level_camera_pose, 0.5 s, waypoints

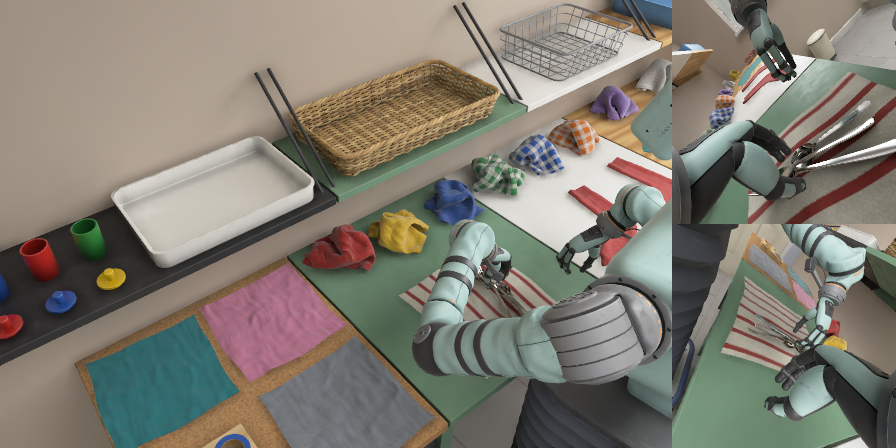R 509 966 959, -1 100 0, -100 -1 -1, 20, tips 13 23 105, 17 56 105, 3 55 105. L 328 990 953, 0 100 0, -77 0 -64, 32, tips 13 -17 105, 18 -62 105, 3 -62 105. Base. Camera 1028, -3 65 76, 100 4 0
R627742490499600500400499499020t500500500i500500500m500500500 L582748488500600500423500436032t500500500i500500500m500500500 B500500500

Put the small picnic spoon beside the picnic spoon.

L582741488500600500423500436032
